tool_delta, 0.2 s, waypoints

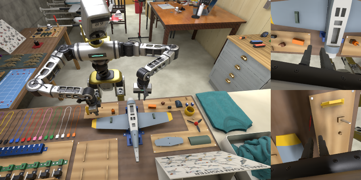R -273 786 524, 2 100 2, -18 -2 98, 15. L 44 674 563, 0 100 0, -100 0 6, 24. Base. Camera 851, 0 72 69, 100 0 0

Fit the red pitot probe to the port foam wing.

R510495508502501508497 L500500500 B500500500
